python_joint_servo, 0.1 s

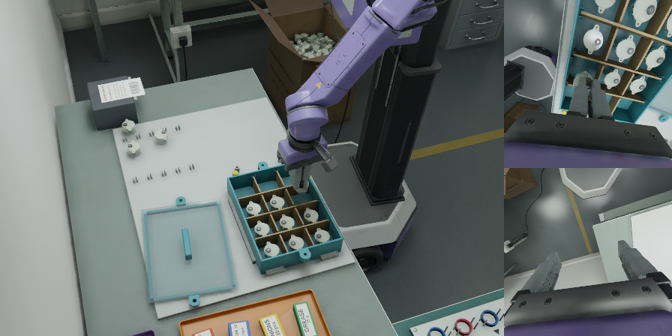R joints 156 28 54 126 -17 -79 90, 329 -75 274, 0 0 -100, 0 100 0, 94. L joints 166 39 -30 116 -31 -43 -74, 361 485 93, 0 -1 -100, 98 20 0, 9. Torso joints 719. Base. Camera 646 1285 1036, -15 -67 -73, -98 20 1
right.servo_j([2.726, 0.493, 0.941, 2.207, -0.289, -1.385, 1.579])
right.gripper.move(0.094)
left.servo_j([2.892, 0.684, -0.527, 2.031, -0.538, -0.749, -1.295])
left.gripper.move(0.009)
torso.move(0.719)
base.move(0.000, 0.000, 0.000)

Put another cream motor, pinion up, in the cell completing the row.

right.servo_j([2.727, 0.493, 0.941, 2.210, -0.290, -1.383, 1.580])
left.servo_j([2.855, 0.691, -0.531, 2.027, -0.562, -0.706, -1.390])
left.gripper.move(0.000)
